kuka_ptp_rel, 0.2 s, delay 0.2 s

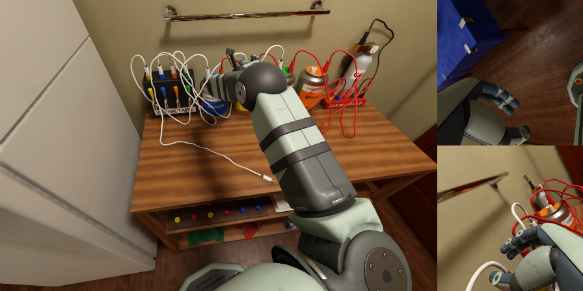R joints 117 5 -1 63 56 19 115, 704 -465 257, 94 -33 -10, -33 -94 0, 27, tips 13 20 104, 20 59 105, 6 60 105, -8 34 55. L joints 158 -2 -72 121 15 -70 8, 120 438 252, -32 -70 -63, 40 -71 58, 26, tips 13 -20 104, 20 -59 105, 5 -59 105, -8 -34 56. Torso joints 595. Base. Head -27 50. Camera 122 -35 584, 57 -30 -77, -46 -89 0

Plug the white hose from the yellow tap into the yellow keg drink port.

R: PTP_REL {A1 2.55, A2 -0.11, A3 0.93, A4 6.15, A5 2.23, A6 2.19, A7 3.09}
R: GRIP(26.4)
